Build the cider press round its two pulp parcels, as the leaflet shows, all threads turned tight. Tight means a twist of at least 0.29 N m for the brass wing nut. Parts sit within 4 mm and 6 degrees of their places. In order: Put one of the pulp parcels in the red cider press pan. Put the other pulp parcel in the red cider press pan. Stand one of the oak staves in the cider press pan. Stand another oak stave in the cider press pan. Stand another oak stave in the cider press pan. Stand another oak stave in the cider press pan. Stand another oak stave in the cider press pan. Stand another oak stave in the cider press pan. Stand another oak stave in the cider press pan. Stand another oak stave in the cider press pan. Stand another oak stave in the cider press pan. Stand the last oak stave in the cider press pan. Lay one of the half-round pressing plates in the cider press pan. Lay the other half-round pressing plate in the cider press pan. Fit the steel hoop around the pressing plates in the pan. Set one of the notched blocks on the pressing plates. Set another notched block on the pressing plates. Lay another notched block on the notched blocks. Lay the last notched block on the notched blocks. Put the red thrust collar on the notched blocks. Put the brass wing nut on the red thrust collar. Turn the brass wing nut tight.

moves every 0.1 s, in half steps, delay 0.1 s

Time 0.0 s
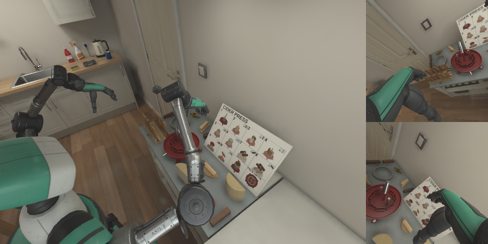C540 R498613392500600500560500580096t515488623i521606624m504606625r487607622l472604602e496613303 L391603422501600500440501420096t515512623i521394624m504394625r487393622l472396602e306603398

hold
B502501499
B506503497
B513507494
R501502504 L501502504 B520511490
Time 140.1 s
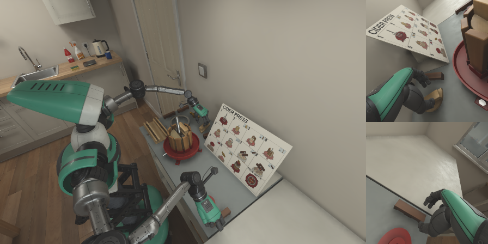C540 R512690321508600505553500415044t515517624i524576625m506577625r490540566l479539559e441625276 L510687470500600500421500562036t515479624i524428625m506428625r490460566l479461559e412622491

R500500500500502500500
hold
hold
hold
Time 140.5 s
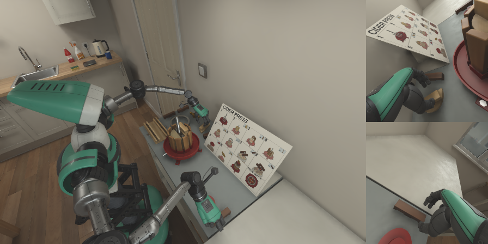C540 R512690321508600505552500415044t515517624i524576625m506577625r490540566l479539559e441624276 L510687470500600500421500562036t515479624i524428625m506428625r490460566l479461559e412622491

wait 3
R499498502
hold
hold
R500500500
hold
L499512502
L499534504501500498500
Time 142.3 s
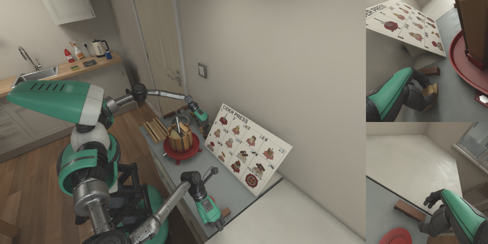C540 R512690321508600505552500415044t515517624i524576625m506577625r490540566l479539559e442624276 L510697471501600500421500562019t515469623i523435625m506435624r490460564l478461558e413628490

Lt502479493i499511497m500512496r500500497l501499498
Lr500500497l501499498
Lr500500497l500500498
Lt502478492l500500498
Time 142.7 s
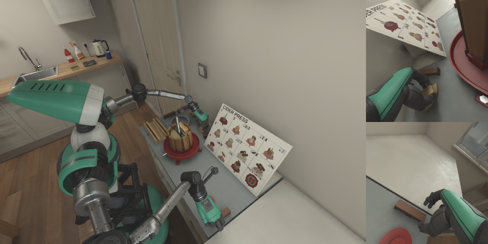C540 R512690321508600505552500415044t515517624i524576625m506577625r490540566l479539559e442624276 L510697471501600500421500562019t515469624i524435625m507436625r491460560l479460555e413628490

Lr499500497l500500498
L489500495
L476498484e480480517
L459498477r500499499l500499499e471474527
L452498473e468472528
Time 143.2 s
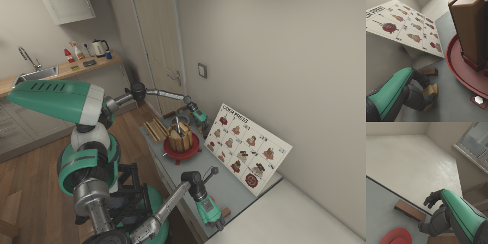C540 R512690321508600505552500415044t515517624i524576625m506577625r490540566l479539559e442624276 L507697469501600500421500562019t515469624i524435625m507436625r490460558l479460552e411626492

L452500473e467474526
L459500475r500499499l500499499
L470500482
hold
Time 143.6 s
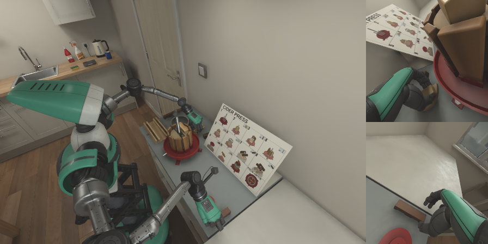C540 R512690321508600505552500415044t515517624i524576625m506577625r490540566l479539559e442624276 L498697464501600500421501562019t515469624i524435625m507436625r490459557l478459551e405621497

Lr500498499
hold
hold
hold
hold
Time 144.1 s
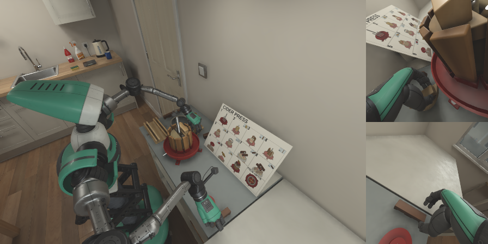C540 R512690321508600505552500415044t515517624i524576625m506577625r490540566l479539559e442624276 L497697463501600500421501562019t515469624i524435625m507436625r490457556l478458551e404620498

L500502500
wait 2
Lt501489497i499505499m500506498
L500504500t501500500i500501500m500501500
Lt500501500i500499500m500499500
Lt500501500i500498500m500498500
Lt500501500i500497500m500497500
L499496502t500499500i500500499m500500499
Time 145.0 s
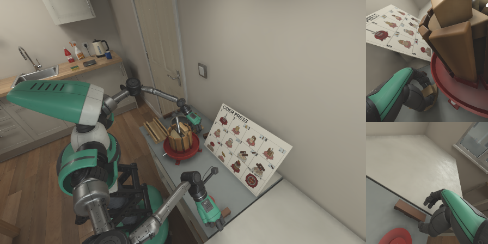C540 R512690321508600505552500415044t515517624i524576625m506577625r490540566l479539559e442624276 L497698463501600500421501562023t515472624i524434625m507434625r490457556l478458551e404621497

L501476502t500506500i500495500m500495500r500501501l500501501
L506454508498500501500t500510500i500490500m500491500r500501502
L527450529494500505500t500510500i500491501r500502506l501502505
L544462553489500509500r500501504l501501504
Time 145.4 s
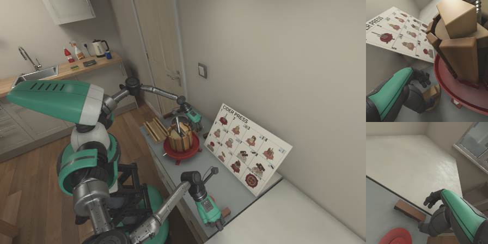C540 R512690321508600505552500415044t515517624i524576625m506577625r490540566l479539559e442624276 L498694464500600499421501562032t515476624i524429625m507429625r490458557l478459552e403620498

L548476554489500509500
L535484542492500506500r500502503l501501503e536516471
L519490520r500502503
Lr500501503l500501503
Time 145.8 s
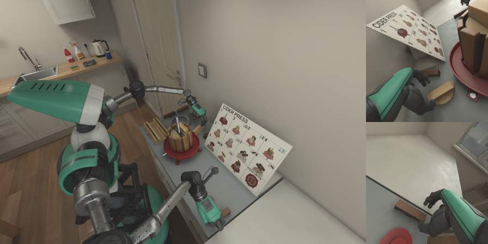C540 R512691321507600505552500415044t515517624i524576625m506577625r490540566l479539559e442624276 L506688474495600493421500562043t515482624i524423625m507424625r491460562l479461557e410624493

L500498500500500500500r500500502
hold
Lr500499502l500500501
hold
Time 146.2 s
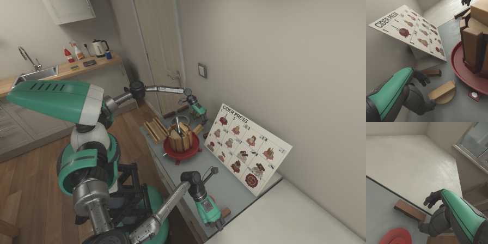C540 R512690321508600505552500415044t515517624i524576625m506577625r490540566l479539559e442624276 L506687474495600493421500562044t515482624i524423625m507424625r491461565l479461559e411624492

hold
L499520502500498500500
L501542504t500498500i500503500m499502500
L501552502t500492500i500508500m499508500
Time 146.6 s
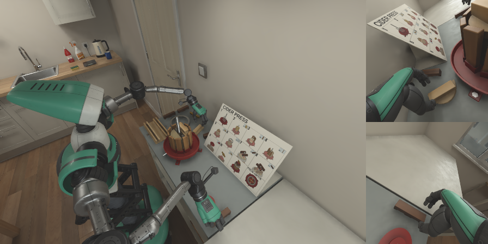C540 R512690321508600505552500415044t515517624i524576625m506577625r490540566l479539559e442624276 L506690475495600493421500561043t515482624i524424625m507424625r491460566l479461559e411625492

L502542501t500489500i500512500m500511500
L500526500t500489500i500512500m500511500
Lt500491500i500505500m500504500
Lt500498500i500505500m500504500
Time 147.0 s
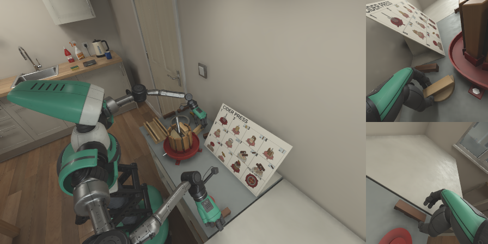C540 R512690321508600505552500415044t515517624i524576625m506577625r490540566l479539559e442624276 L507697475495600493421500561023t515473624i524435625m506434625r491460566l479461559e412629491

Lt500497499i499503499m500502499
Lt501488496i498508497m500507497r499500497l501499498
Lt502478492i498511496m499510496
L500500500t503476492i498512496m499510496l501500497
Li499513496m499511496r500500497l501500497
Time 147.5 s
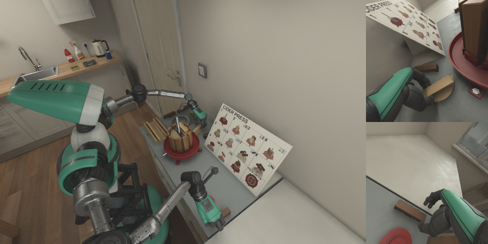C540 R512690321508600505552500415044t515517624i524576625m506577625r490540566l479539559e442624276 L507697475495600493421500561019t515471624i523437625m506437625r490460564l479461558e412630491

hold
L498484499500498500500t502477492r500500497l500500498
L497454503r500500497l500500498e489472509
L486420510501492498500e473448525
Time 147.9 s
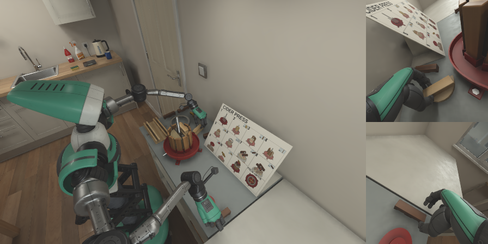C540 R512690321508600505552500415044t515517624i524576625m506577625r490540566l479539559e442624276 L507696475495600493420500561019t515471624i524438625m506437625r490460561l479461555e412629491

L471398518500482500500r500499497l500499498e451430537
L456388522500472500500e430422546
L447382522500468500500e421418541
L438382510500468500500r500499498l500499499
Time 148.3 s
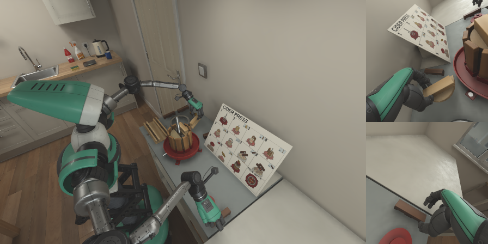C540 R512690321508600505552500415044t515517624i524576625m506577625r490540566l479539559e442624276 L501676478497600492413501549019t515471624i524438625m506437625r490459558l478460553e403617498

L429388499499468502500
L419400484501462502500
L410414466501454502500t503476491r500498499l500499499e400454520
L403432448500452500500e409478518
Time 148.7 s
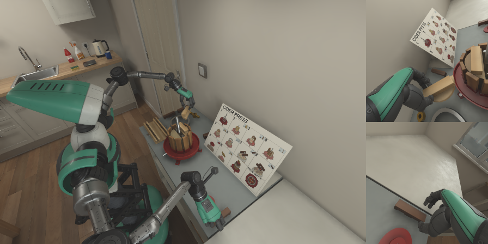C540 R512690321507600505552500415044t515517624i524576625m506577625r490540566l479539559e442624276 L486655476499600491404501527019t515471624i524438625m506437625r490458556l478459552e385603504

L401454432500454500500e424494515
L405470419499454502500e447498509
L411484408501452502500
L423492395501448502500
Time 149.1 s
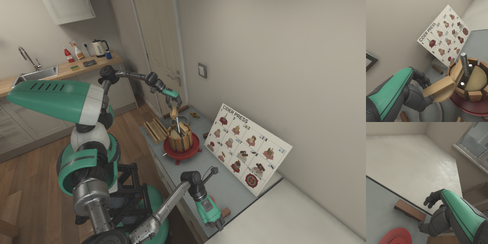C540 R512690321508600505552500415044t515517624i524576625m506577625r490540566l479539559e442624276 L467646462502600491400501495018t515470624i524437625m506437625r490457556l478458551e369600507

L439500385500446500500
L472508385500446500500e584432444
L514516400500448500500e614438426
L539526428499460502500e608456428
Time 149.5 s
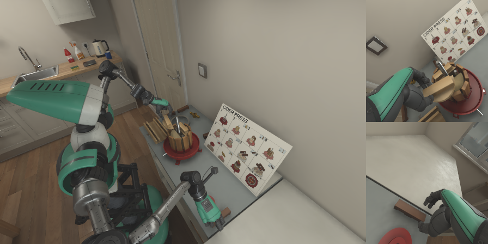C540 R512690321508600505552500415044t515517624i524576625m506577625r490540566l479539559e442624276 L457646443505600492407501464018t515470624i524437625m506437625r490457556l478458551e375590501

L537532461
L522528488498494499500
L508514500498498499500
hold
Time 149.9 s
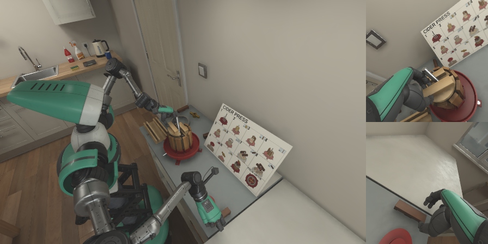C540 R512691321507600505552500415044t515517624i524576625m506577625r490540566l479539559e442624276 L464652434505600493415500447018t515470624i524437625m506437625r490457556l478458551e391585490

hold
hold
hold
hold
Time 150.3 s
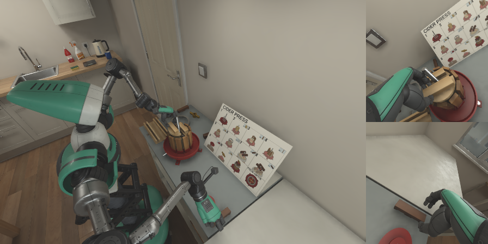C540 R512690321508600505552500415044t515517624i524576625m506577625r490540566l479539559e442624276 L464652434505600493415500447018t515470624i524437625m506437625r490457556l478458551e391585490

L499502502
L500506500498498499500
L502510501
L502512501498498499500
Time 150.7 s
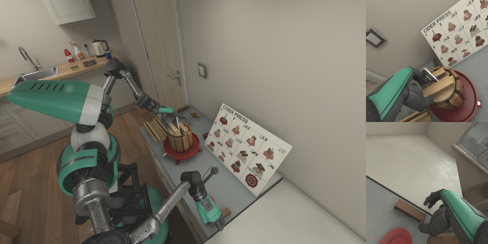C540 R512690321508600505552500415044t515517624i524576625m506577625r490540566l479539559e442624276 L464653434505600492416500446018t515470624i524437625m506437625r490457556l478458551e391585491

L502512501498498499500
L500512500498498499500
L500510500
L500510500
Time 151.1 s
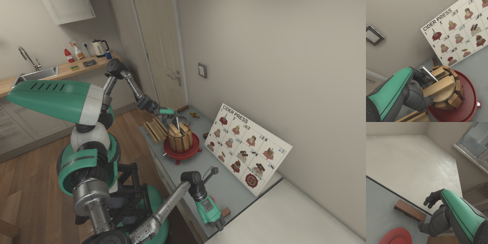C540 R512690321508600505552500415044t515517624i524576625m506577625r490540566l479539559e442624276 L464656434505599491416499445018t515470624i524437625m506437625r490457556l478458551e392586491

L500512500
L500512500
L500512500
L500510500
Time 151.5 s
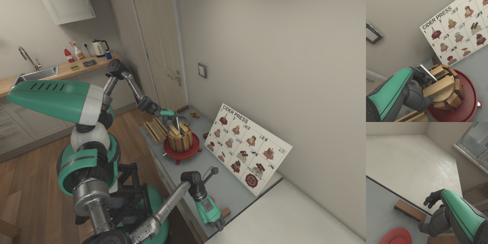C540 R512690321508600505552500415044t515517624i524576625m506577625r490540566l479539559e442624276 L465658434505599491416499445018t515470624i524437625m506437625r490457556l478458551e393587491

L500512500
L500512500
L500512500
L500508500
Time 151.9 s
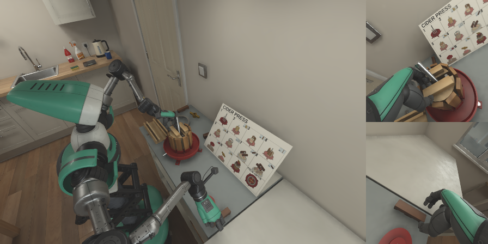C540 R512690321508600505552500415044t515517624i524576625m506577625r490540566l479539559e442624276 L465661434505599491416499445018t515470624i524437625m506437625r490457556l478458551e394588491

hold
hold
hold
Lt503479493i497512496m500510496
L500502500t501490497i499505498m500505498
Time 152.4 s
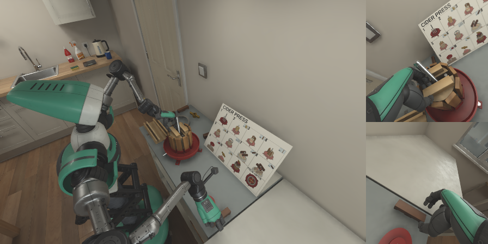C540 R512690321508600505552500415044t515517624i524576625m506577625r490540566l479539559e442624276 L465661434505599491416500445018t515470624i524437625m506437625r490457556l478458551e395588491

Lt500501500i501500500m499500500
Li501499500m500499500
Lt500501500i500498500m500498500
L499498502i500499500m500499500
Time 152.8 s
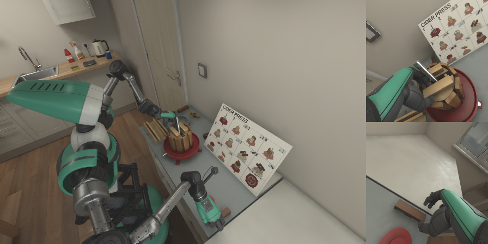C540 R512690321508600505552500415044t515517624i524576625m506577625r490540566l479539559e442624276 L465662434506599491416500445022t515473624i525436625m505436625r490457556l478458551e395588491

L496476505500504500500t500501500i500498500m500498500
L493456517500510500500t500503500i500497500m500497500e464492516
L485462550501530504500e426514551
L479484583502554507500t500502500i500497500m500498500r500502504l501501503e397550577
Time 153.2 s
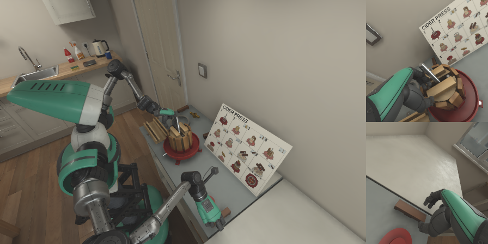C540 R512690321507600505552500415044t515517624i524576625m506577625r490540566l479539559e442624276 L464658435505599491415500448025t515474624i525434625m506434625r490457556l478458551e392588492

L489508599502568509500l500501503e401574577
L508520597501570509500i499499500m500499500r500502507l501502506
L530536588505572510500r500500504l500501503
L542548582506572508500r500500504l500500503
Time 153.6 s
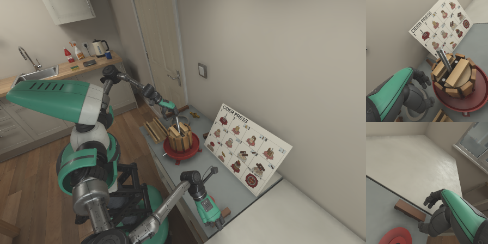C540 R512690322508600505552500415044t515517624i524576625m506577625r490540566l479539559e442624276 L462657452497600491401495486029t515476624i524431625m506432625r490459560l478459554e374599506

L545564572506572506500l500500502
L542574563507572504500r500500502
L538582553507574504500r500500502e549536496
L534584546508572502500l500500501e559536491
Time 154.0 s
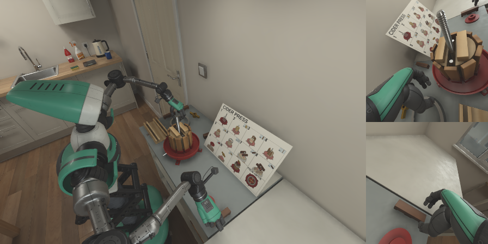C540 R512690321508600505552500415044t515517624i524576625m506577625r490540566l479539559e442624276 L471671468489599500409490539030t515476624i523431625m506431625r490459564l478460558e377609508

L534584540508572502500r500501501
L531582535508568502500r500501501
L525570528506556500500l501501501
L516556522506542500500
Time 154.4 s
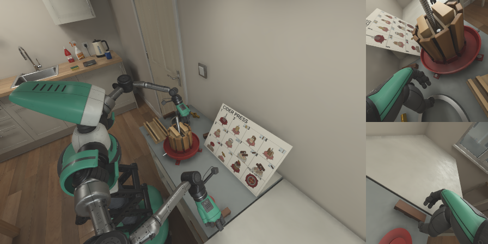C540 R512690321508600505552500415044t515517624i524576625m506577625r490540566l479539559e442625276 L478688477489599510436485576030t515476624i523431625m506431625r490460566l478460559e389617506

L509528513504524499500
L503510505
hold
hold
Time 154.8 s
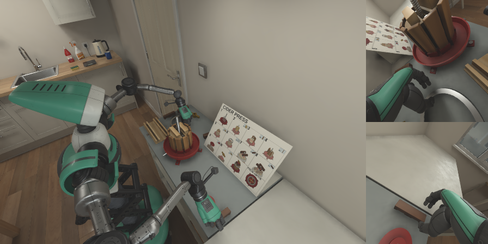C540 R512690321508600505552500415044t515517624i524576625m506577625r490540566l479539559e442625276 L479694480491599514448483584030t515476624i523431625m506431625r490460566l479461560e395622504

L506518508
L510536514498500499500t500498500i500503500m501502500e513512491
L509546511t500496500i500505500m501505500
L505538506
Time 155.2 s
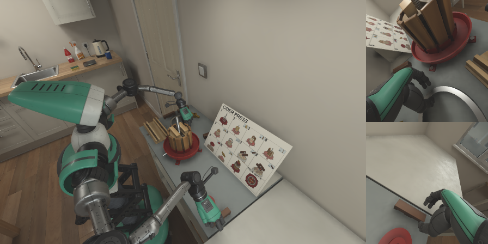C540 R512690321508600505552500415044t515517624i524576625m506577625r490540566l479539559e442625276 L481698481491599513448484584028t515475624i523432625m506432625r490460566l479461560e396624503

L500528500t500497500i500505500m500505500
Lt500497500i500505500m500505500
L499504502i500504500m500505500
Lt500502500i500505500m500505500
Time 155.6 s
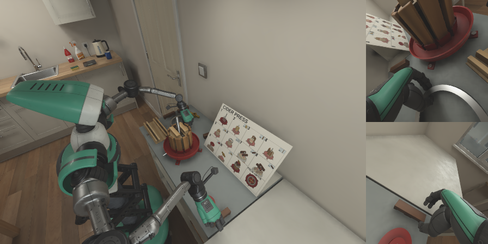C540 R512690321508600505552500415044t515517624i524576625m506577625r490540566l479539559e442624276 L481702481491599513448485584018t515471624i524439625m507438625r490460566l479461560e398626502

Li500505500m500505500
Lt500496499i500501499m499501499
Lt501490498i499502498m499502498r500500497l500500498
Lt501485497i499504498m499503498
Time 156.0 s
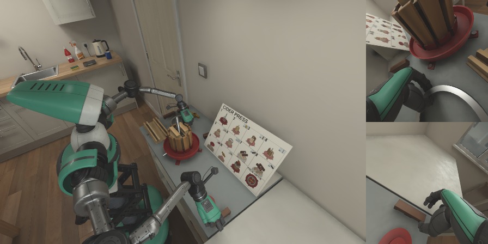C540 R512690321508600505552500415044t515517624i524576625m506577625r490540566l479539559e442624276 L481702482491599513448485584015t515472624i524442625m506443625r490460566l479461559e398626502

Lt501488497l501500497
Li499507498m500504498r500500497l501499497
Lm500505498
L498486501t500490497i499507498r500500497l500500498
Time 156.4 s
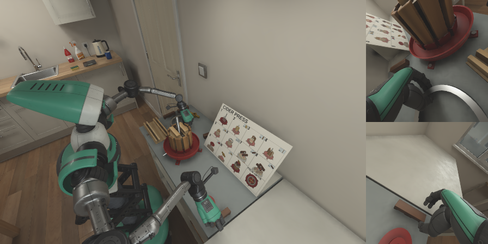C540 R512690321508600505552500415044t515517624i524576625m506577625r490540566l479539559e442624276 L481702482492599513448485584011t516469624i523442625m506443624r491460562l479460556e397626502

L498454501r500500497l500500498
L502420494501490498500
L505398483501472498500t500488497r499499497l500499498e477446508
L504388472502454501500e475436505
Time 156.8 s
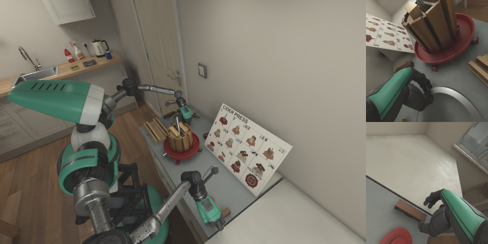C540 R512690321508600505552500415044t515517624i524576625m506577625r490540566l479539559e442624276 L481692481492599512444485582012t514470624i523443625m506443624r491460559l479460554e396623503

L506378466501444502500e475430501
L507374462501436502500i499504499r500499499l500499498e477426493
L507374462502432501500e484420485
L508374461502430501500
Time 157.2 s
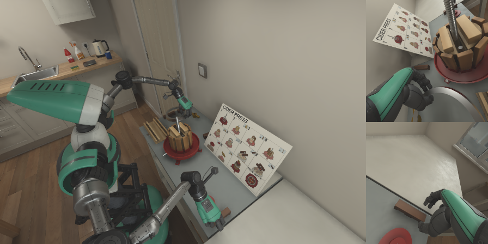C540 R512690321508600505552500415044t515517624i524576625m506577625r490540566l479539559e442624276 L483669474487599508417484554012t514470624i523443625m506443624r490459557l478459552e391610503

L507374456502428501500t502488497i499505498r500499499
L508376452499432502500e504424459
L508380446499444502500e511426451
L511390436500452500500e519430443
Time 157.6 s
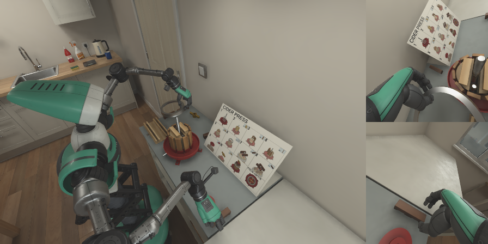C540 R512690321508600505552500415044t515517624i524576625m506577625r490540566l479539559e442624276 L484644465484599501402484511012t515470624i523442625m506443624r490458556l478459551e389595498

L513404422500450500500e527432431
L518446413500440500500e536440421
L520504412499432502500e546456418
L520550429499438502500e547476429
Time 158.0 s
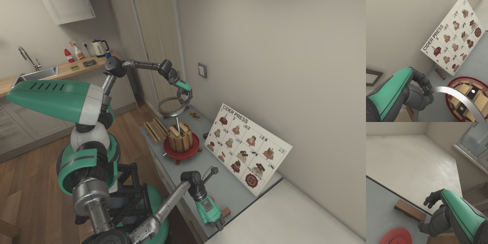C540 R512690321508600505552500415044t515517624i524576625m506577625r490540566l479539559e442624276 L487629450484599495405484474012t515469624i523442625m506443624r490458556l478459551e394581485

L515566452499454502500e538492449
L507566477500472500500e527504473
L502558492e517508493
L501554498e512512502
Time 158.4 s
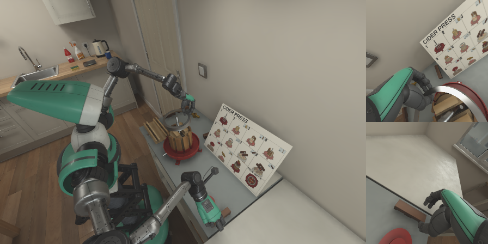C540 R512691321508600505552500415044t515517624i524576625m506577625r490540566l479539559e442624276 L490642441485599491416483448012t516470624i523442625m506443624r490458556l478459551e402578474

L500550500e511512503
L498552499e511514503
L500546500t500488496r499499499e510512503
L500536500e508510502
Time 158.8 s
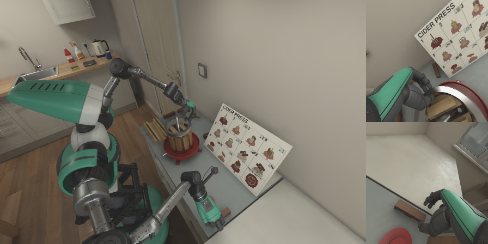C540 R512690321508600505552500415044t515517624i524576625m506577625r490540566l479539559e442624276 L490652441485599491416483448012t515470624i523442625m506443624r490458556l478459551e404581474

L500518500
L498502499
hold
hold
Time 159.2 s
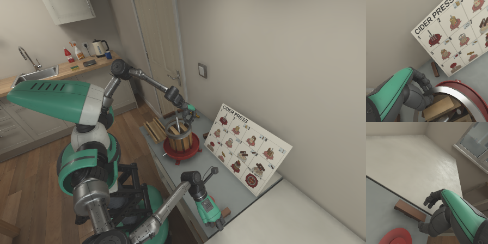C540 R512690321508600505552500415044t515517624i524576625m506577625r490540566l479539559e442624276 L490656441485599491416483448012t515470624i523442625m506443624r489457556l478459551e406582474

hold
L500498500498500501500
L501502502497498503500
L504506507494498505500i500504499
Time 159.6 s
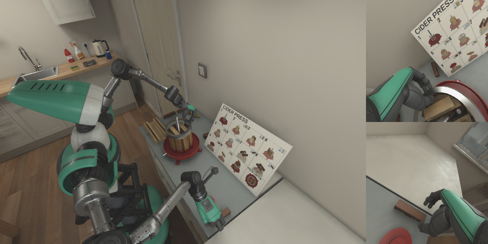C540 R512690321508600505552500415044t515517624i524576625m506577625r490540566l479539559e442624276 L490656441485598490416482448012t515469624i523442625m506443624r489457556l478459551e405582475

L504508507
L503508505
L499510502501500498500e501510509
L498510499e502514513
